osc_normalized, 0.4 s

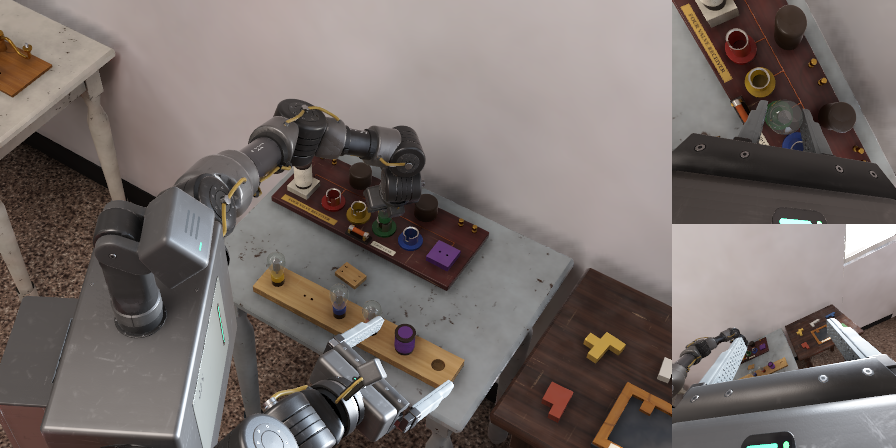R 407 -64 720, 60 73 -32, 74 -66 -12, 110. L 355 736 103, -16 48 -86, 94 33 1, 44. Base. Camera 388 -764 1798, -6 65 -76, 100 8 -1

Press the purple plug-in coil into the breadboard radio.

[0.000, 0.000, 0.000, 0.000, 0.000, 0.000, -1.00, 0.007, -0.023, 0.031, 0.000, 0.000, 0.000, -0.06, 0.000, 0.000, 0.000]
